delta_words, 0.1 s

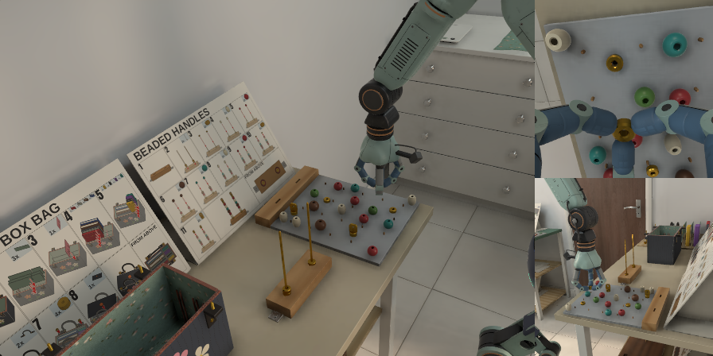R 197 735 1001, 1 100 -1, -94 0 -35, 14, tips 0 -15 132, 13 8 132, -14 7 132. Base. Camera 1610, -6 56 83, 99 10 0

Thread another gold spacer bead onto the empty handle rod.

R left 31 up 27 near 32 tipaway 0 close 14t500502499i497498498m503499498
